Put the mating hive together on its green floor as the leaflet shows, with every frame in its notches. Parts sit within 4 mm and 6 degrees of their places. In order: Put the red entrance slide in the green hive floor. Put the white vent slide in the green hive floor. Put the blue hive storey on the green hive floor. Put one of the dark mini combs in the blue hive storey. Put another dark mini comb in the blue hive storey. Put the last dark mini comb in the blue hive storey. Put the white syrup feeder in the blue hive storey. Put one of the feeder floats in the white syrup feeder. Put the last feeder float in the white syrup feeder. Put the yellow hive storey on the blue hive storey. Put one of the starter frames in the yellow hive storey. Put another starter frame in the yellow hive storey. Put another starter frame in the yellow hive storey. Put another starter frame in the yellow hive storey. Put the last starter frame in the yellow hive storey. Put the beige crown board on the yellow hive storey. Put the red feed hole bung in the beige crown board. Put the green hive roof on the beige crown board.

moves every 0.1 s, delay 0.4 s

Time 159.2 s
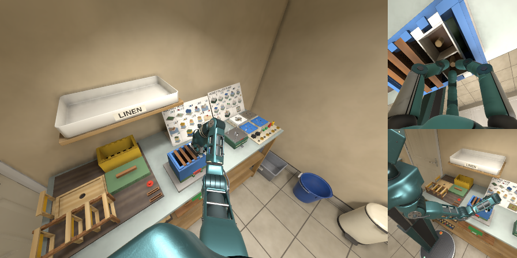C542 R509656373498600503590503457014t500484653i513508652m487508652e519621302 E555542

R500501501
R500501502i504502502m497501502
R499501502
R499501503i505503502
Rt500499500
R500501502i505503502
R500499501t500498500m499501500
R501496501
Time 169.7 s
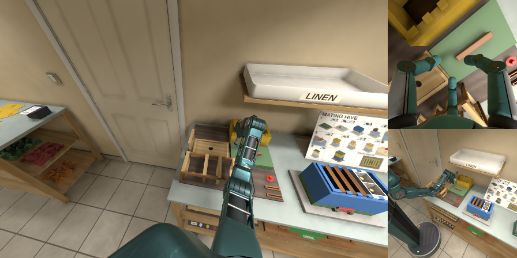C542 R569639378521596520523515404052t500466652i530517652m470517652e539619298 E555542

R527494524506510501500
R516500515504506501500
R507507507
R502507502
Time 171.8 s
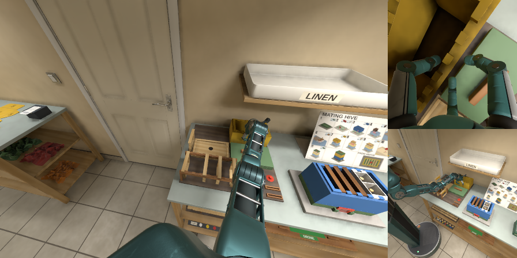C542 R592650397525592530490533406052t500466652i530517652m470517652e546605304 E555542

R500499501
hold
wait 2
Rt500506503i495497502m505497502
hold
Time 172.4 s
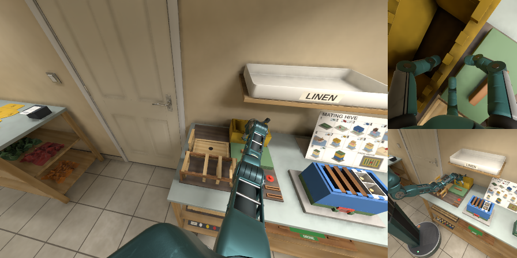C542 R592650397525592530490533406052t500466652i530517652m470517652e546605304 E555542

Rt500507502i495497501m506497501
Rt500512499i492496499m508495499
Rt500513497i492495498m509495498
Rt500514497i493496499
Rt500515496i495497499m506497499
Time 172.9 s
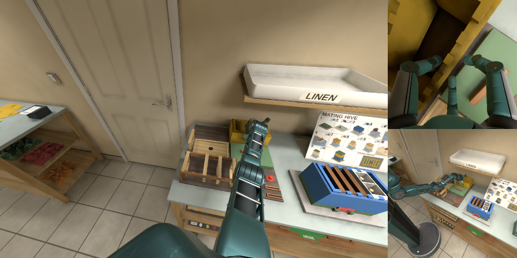C542 R592650397525592530490533406048t500468654i528516653m472516654e546605304 E555542

Rt500516495i492495498m509495497
Rt500518493i491495498m510494497
Rt500520491i491495497m511493495
Rt500521490i489494496
Ri488493495
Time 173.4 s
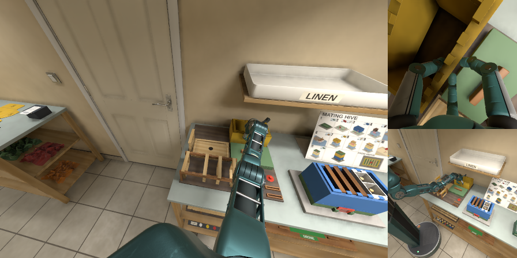C542 R592650397525592530490533406031t500477655i521512654m479512654e546604304 E555542

R500500500
R500493500
R501486500
R501480501
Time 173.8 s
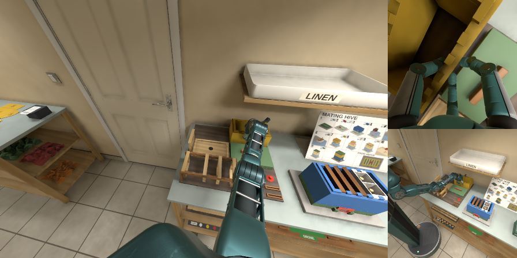C542 R592650397525592530490533406030t500478655i521512654m479512654e546604305 E555542

R500480500
R499486500
R500493500502500499500
hold
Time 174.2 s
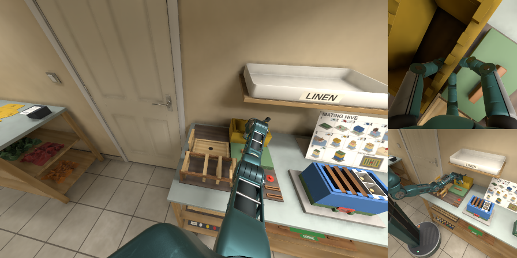C542 R591648397525592529490532406029t500478655i520512654m479512654e546604304 E555542

hold
E498500
E485500
E458500
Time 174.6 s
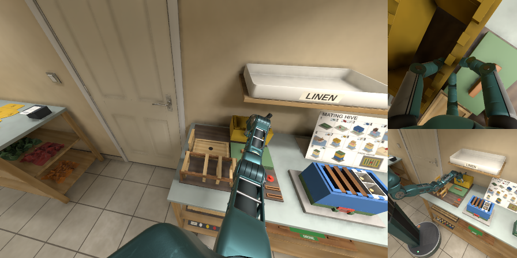C542 R592642397525592530490533406029t500478655i520512654m480512654e546604305 E555542

E425500
E392500
E367500
E354500
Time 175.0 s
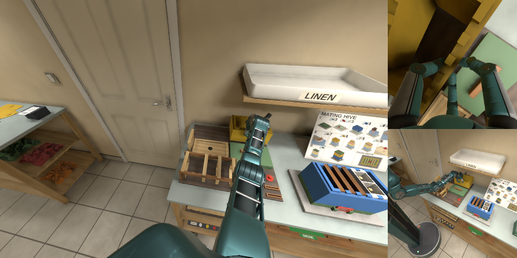C542 R589642398525592530492533406029t500478655i520512654m479512654e545604305 E554542

E352500
E363500
E384500
E416500
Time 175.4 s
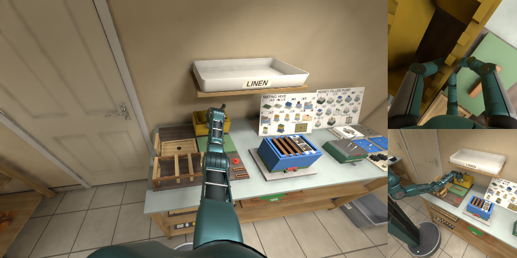C542 R518642419512592538528533410029t500478655i520512654m479512654e512604316 E532542

hold
hold
hold
hold
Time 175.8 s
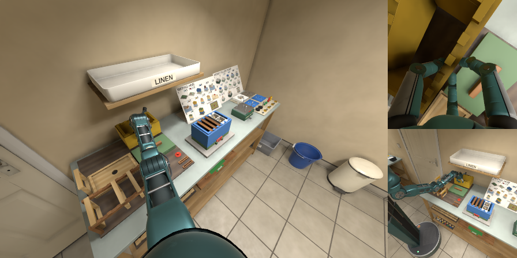C542 R408642396488592538574533441029t500478655i520512654m479512654e461604307 E498542

hold
hold
hold
R504490500
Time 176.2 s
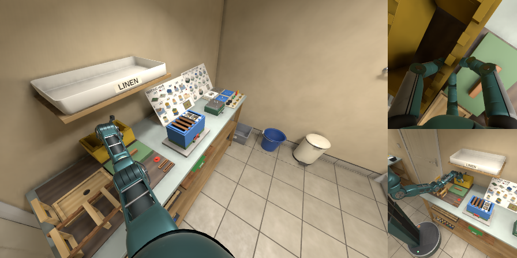C542 R381642378482592535582533454029t500478655i520512654m479512654e448604299 E488542

R508482501
R517480504
R526482506
R536481509
R543478511
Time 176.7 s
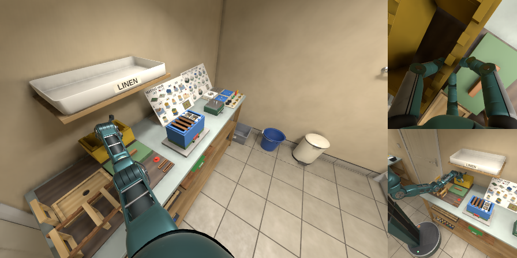C542 R382640378482592535582533454029t500478655i520512654m479512654e448604299 E488542

R548476511500500500500
R548476511
R548476511
R548476512
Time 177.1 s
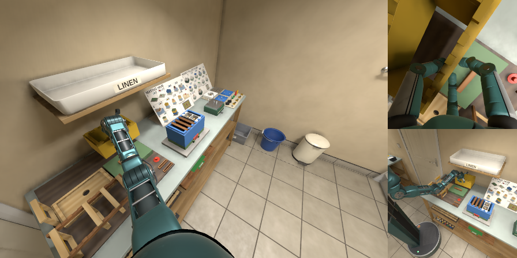C542 R394632381482592535582534454029t500478655i520511654m479512654e454607301 E488542

R548476512500501500500
R548476511
R548476511
R548475512500500500500
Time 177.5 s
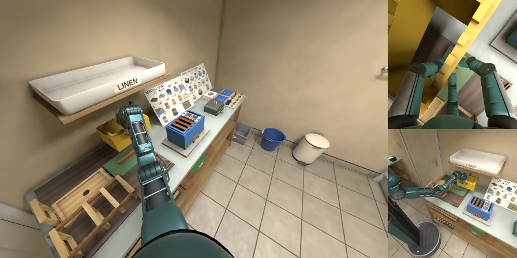C542 R414623386483592535583533454029t500478655i520511654m480512654e463609306 E488542

R548475511
R548476511
R548477511
R547476511500501500500
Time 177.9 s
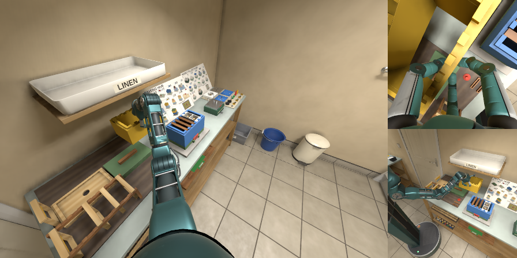C542 R435613392483592535582532454029t500478655i520511654m480512654e473606312 E488542

R548476511
R548476511
R548476511
R547475511500500500500
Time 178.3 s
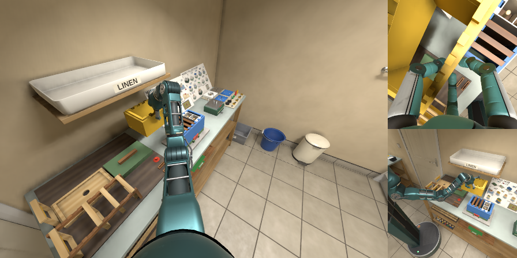C542 R455604397484592534583532453029t500478655i519511654m480512654e485600318 E488542

R547476511
R547478511
R547489511
R544503510501501500500
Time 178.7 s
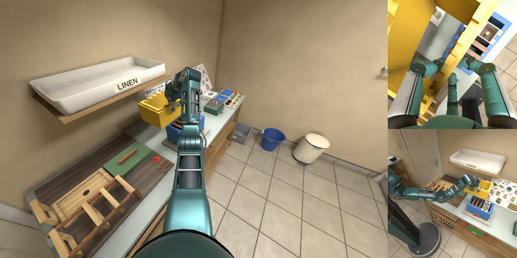C542 R475594402484593534582531453029t500478655i519511654m480512654e497590323 E488542

R530520506
R514532503
R503534501
R499529500
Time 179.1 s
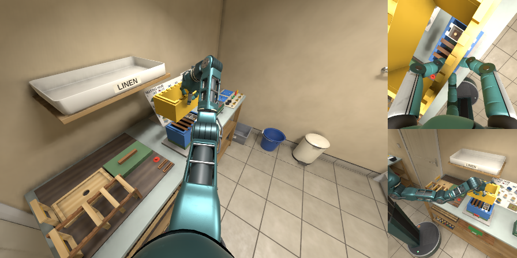C542 R495588407485593534583531453029t500478655i519511654m480512654e509576325 E488542

R499523499
R500518499
R501509499
R500503499500500501500
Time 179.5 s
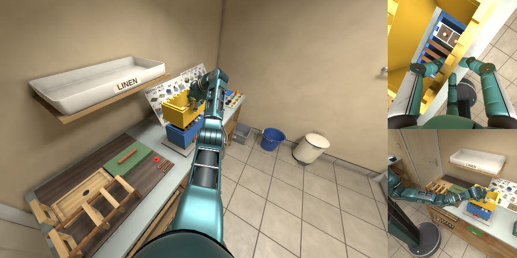C542 R501600408486593534583530452028t500478655i519511654m480512654e513582323 E488542

hold
hold
hold
hold
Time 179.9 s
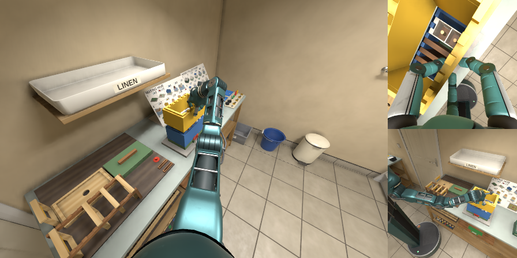C542 R501607409486593534583530452028t500478655i519511654m480512654e513588322 E488542

R501498498501500500500
R501499497501500499500
R501505497
R500510498
R500512499
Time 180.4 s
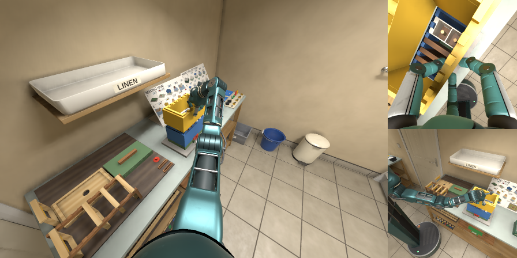C542 R501607408486593534582530452028t500478655i519511654m480512654e513588322 E488542

R500510500
hold
hold
R500499499
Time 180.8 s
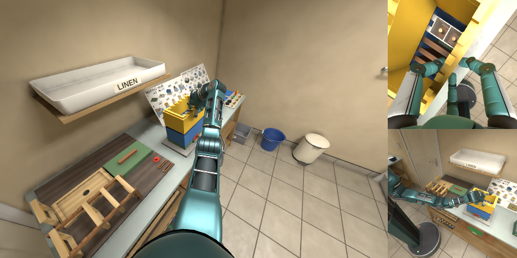C542 R501610408487593534583529452028t500478655i519511654m480512654e513590321 E488542

hold
R500499500500500500500t500516493i492495496m508495496
Rt500505498i497498499m503498499
Rt500499500i501500500m499500500
R500499499t500499500i501501500m499501500
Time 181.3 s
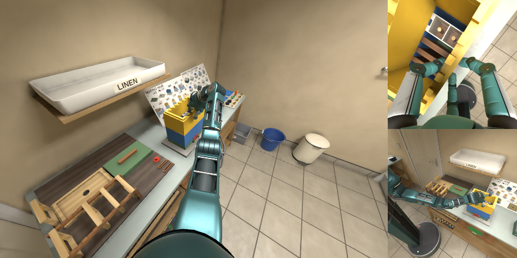C542 R501613408487593534583529452028t500478655i519511654m480512654e513592321 E488542

Rt500499500i502501500m498501500
Rt500498500i503502500m497502500
Rt500494499i505503500m495503500
Rt500491497i508504499m492505499
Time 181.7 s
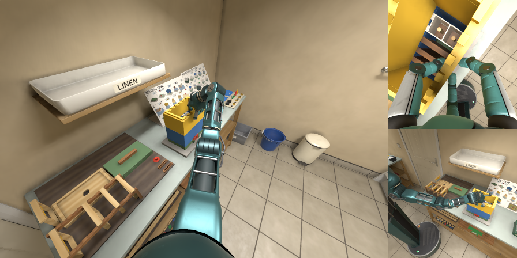C542 R501613408487593534583529452029t500477655i519511654m480512654e513592321 E488542

Rt500490498i509505499m491505499
R500501500t500494498i506503499m495503499
Rm498501499
Rt500500499
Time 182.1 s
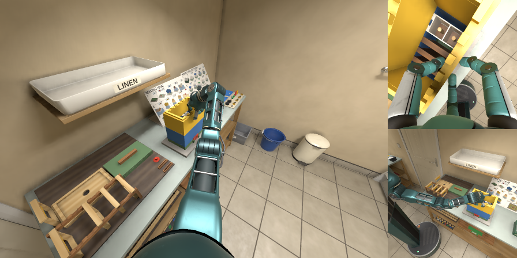C542 R501613408487593534583529452036t500474655i523513654m477514654e513592321 E488542

hold
hold
R500492500
R500482500
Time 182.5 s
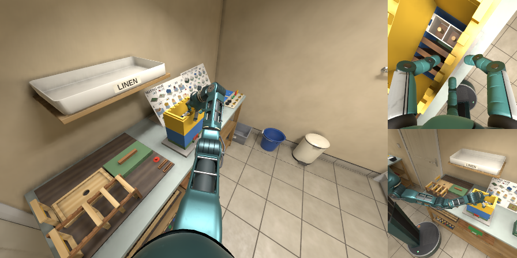C542 R501613408487593534583529452053t500465652i530517653m470517652e513592321 E488542

R500474500
R500473499
R500476499
R500481500
R500489500
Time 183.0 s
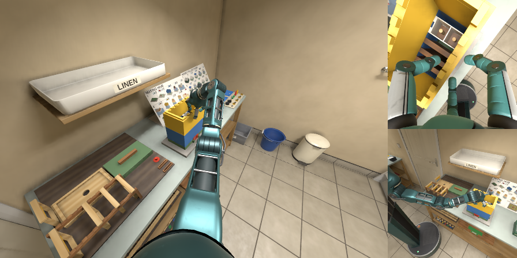C542 R501608408487593534583529452053t500465652i530517653m470517652e513590321 E488542

hold
hold
E501500
E515500
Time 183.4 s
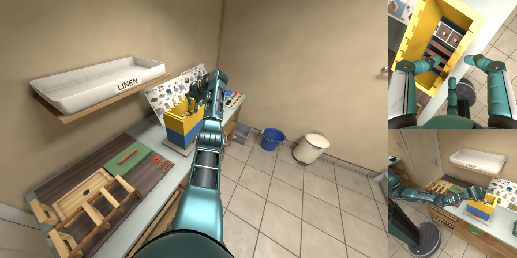C542 R501599408487593534583529452053t500465652i530517653m470517652e513583323 E488542

E542500
E576500
E608500
E632500
E646500
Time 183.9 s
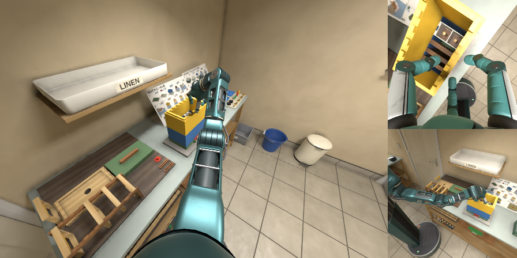C542 R506598408488593534581529450053t500465652i530517653m470517652e516582323 E490542

R500500500 E648500
E637500
E615500
E584500
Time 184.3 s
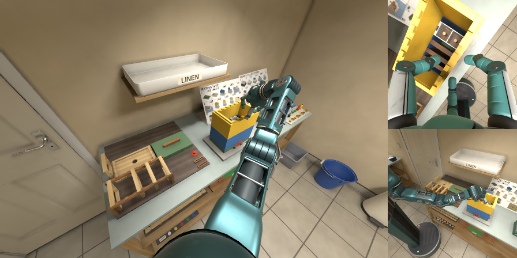C542 R585598387504593536551529419053t500465652i530517653m470517652e556582307 E516542

hold
hold
hold
hold
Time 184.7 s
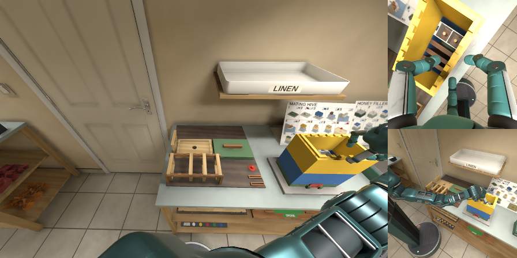C542 R657599317523593528500529404053t500465652i530517653m470517652e590582265 E548542

hold
hold
hold
R497490502t500503500i496498499m503498500
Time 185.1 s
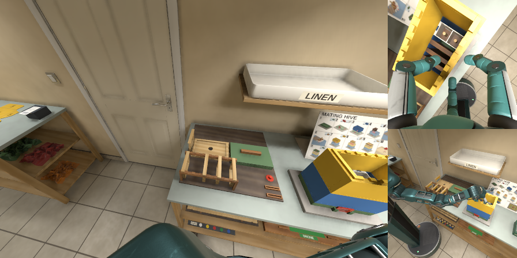C542 R667598298526593525489529405053t500465652i530517653m470517652e593582254 E555542

R492481505499500500500t500504500i495497499m504498500
R482484511499499500500
R471495517498498500500t500504500i496498500m504498500
R462505523497497501500t500504500i497498500m504498500
R457509526497496501500t500499500i500500501m501500500
R454511527497496502500t500505499i493496498m507496498
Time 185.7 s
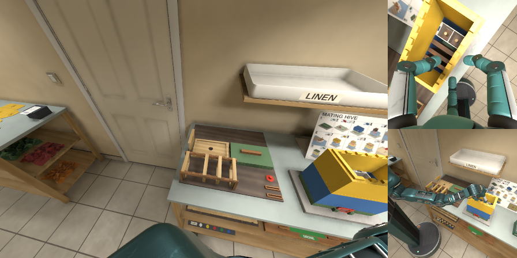C542 R665595299526593525489529405048t500467652i528516652m472516652e593581255 E555542

R453511528497496502500t500501500i499499500m501499500
R454511528497496501500t500505499i493496498m506496498
R454511528497496501500t500511496i486492494m514492494
R454512527497497502500t500500501i502501501m498501501
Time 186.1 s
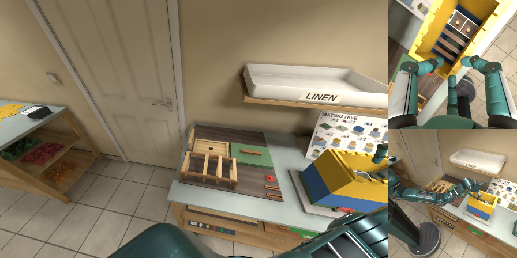C542 R650595307525594523492526404040t500471652i524514652m476514652e589591262 E555542

R454512527497497502500
R453511528497496502500
R453511528497496501500
R454511527497496501500
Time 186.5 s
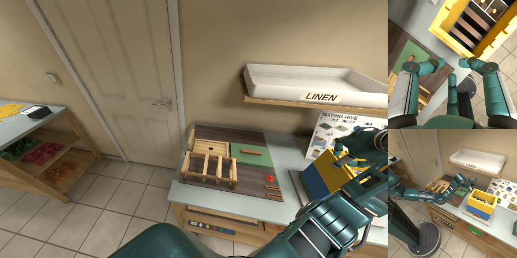C542 R633599318523595521497522402032t500474651i520512651m480512651e581601272 E555542

R454511527497496502500
R454511527497496502500
R453511528497496501500
R454511528497496501500
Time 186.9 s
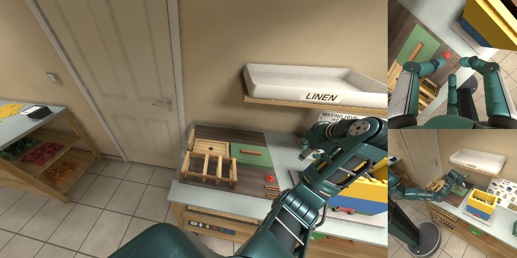C542 R610605330520596517502517401036t500474653i522513652m477513652e571608282 E555542

R454511528497496502500
R453512527497496502500
R453512527498496501500
R454511527498496501500
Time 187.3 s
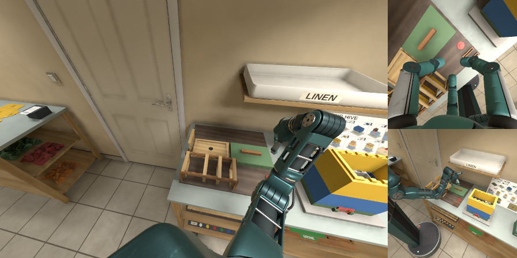C542 R590610342518597514508513401036t500474653i523513652m477513652e559612291 E555542

R454511527498496502500
R454511527498497502500
R454511528497496502500
R454510528498496501500
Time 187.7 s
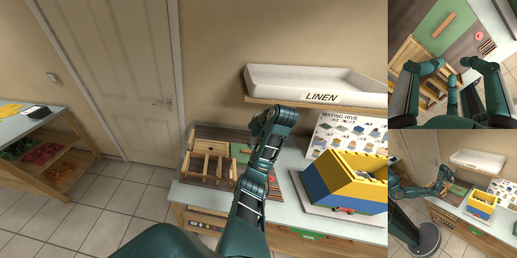C542 R570615353515598511513509401036t500474653i523513652m477513652e546615298 E555542

R453511527498496501500
R453511527498496502500
R454511527498496502500
R454511527498496502500
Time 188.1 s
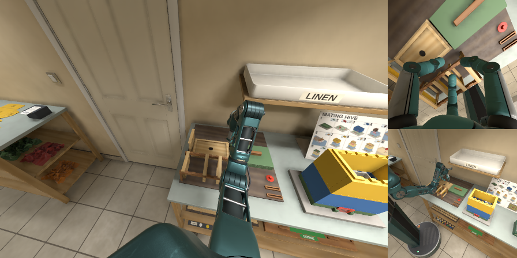C542 R550619365512599507518505402036t500474653i523513652m477513652e533614304 E555542

R454511527498496502500
R454511527499496502500
R454511527499496502500
R456510526499497502500
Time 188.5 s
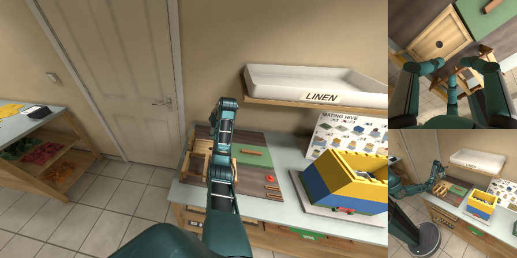C542 R530624376510599504524502403036t500474653i523513652m477513652e522611308 E555542

R459511525499497501500
R467516520499497501500
R476521515
R487523508500499501500
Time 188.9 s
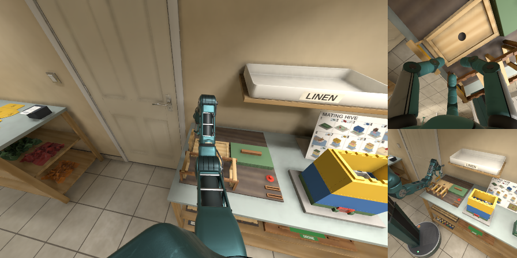C542 R512629386507600501529499404036t500474653i523513652m477513652e511604313 E555542

R495521503
R500513501
R501505500
hold
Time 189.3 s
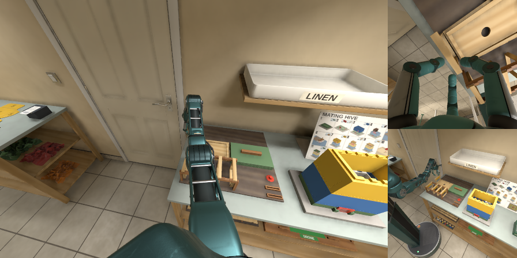C542 R495636396506600498533497406036t500474653i523513652m477513652e504594316 E555542

hold
hold
R500503501
R500506501500500501500
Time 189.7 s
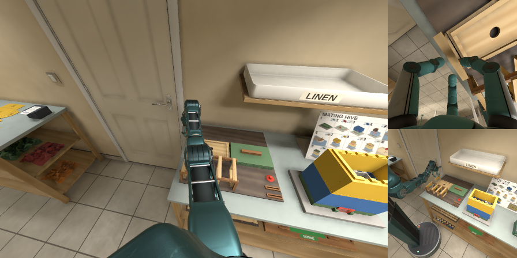C542 R494642397505600499534497406036t500474653i523513652m477513652e503595316 E555542

R500510501
R501513500
R501510500
hold
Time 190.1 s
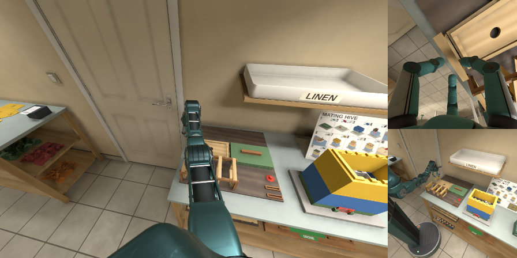C542 R494643397505600499534497406036t500474653i523513652m477513652e503595316 E555542

hold
hold
hold
Rt500503500i498499500m502499500
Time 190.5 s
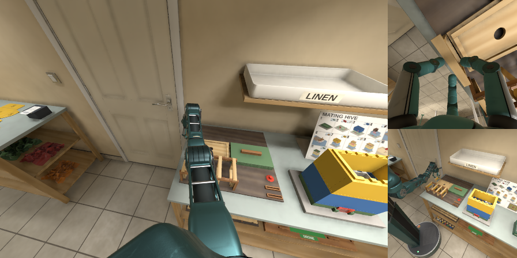C542 R494647397504600499534497406036t500474653i523513652m477513652e503596316 E555542

Rt500505500i496497500m504498500
Rt500505500
Rt500505500i496497500m504498500
Rt500505500i495497500m504498500
Ri499500500m504498500
Rt500502499i497498498m502499499
Rt500504497i492496496m506497497
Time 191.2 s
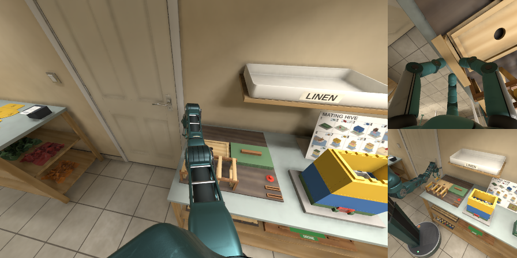C542 R494647397505600499534497406029t500478653i520511653m479512652e503596316 E555542

Rt500507496i487493494m509495495
Rt500508496m509495495
Ri487492493m508496496
Rt500506498i488493494m506497497
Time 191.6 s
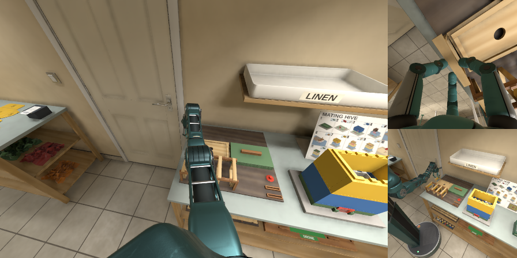C542 R494647397505600499534497406025t500481653i519511653m482510653e503596316 E555542

Rt500505498m505498498
Rm506498498
Rm506498498
R500498499i487492494m506498498
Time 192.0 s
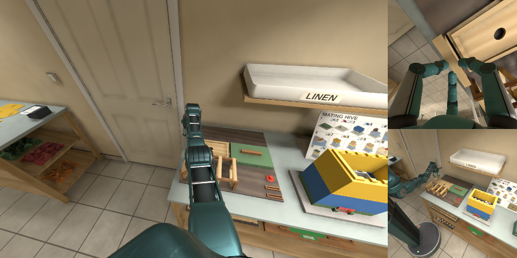C542 R494647397505600499534497406020t500484651i519511653m486508650e503596316 E555542

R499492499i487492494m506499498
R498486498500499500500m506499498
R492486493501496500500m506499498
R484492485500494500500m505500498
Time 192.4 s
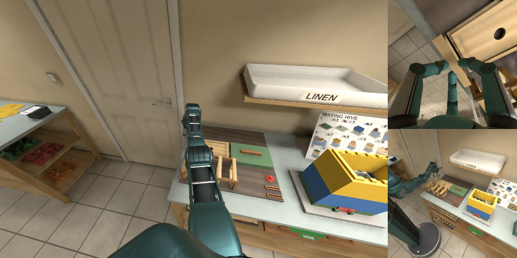C542 R494647397505600499534497406020t500484651i519511653m486508651e503596316 E555542

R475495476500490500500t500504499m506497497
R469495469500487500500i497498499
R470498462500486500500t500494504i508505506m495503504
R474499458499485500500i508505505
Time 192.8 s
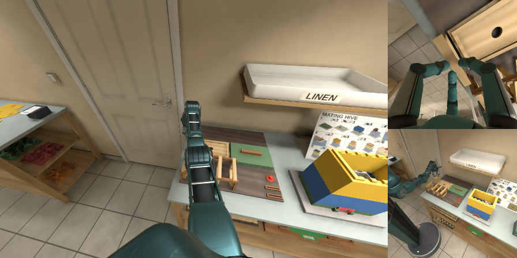C542 R492642396504600500536498407014t500486650i515509651m488507650e503598315 E555542

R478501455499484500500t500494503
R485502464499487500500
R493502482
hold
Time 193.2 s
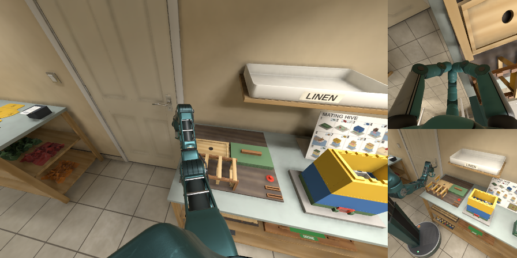C542 R481641383505600501551499414003t500489650i508504648m491505649e498610308 E555542

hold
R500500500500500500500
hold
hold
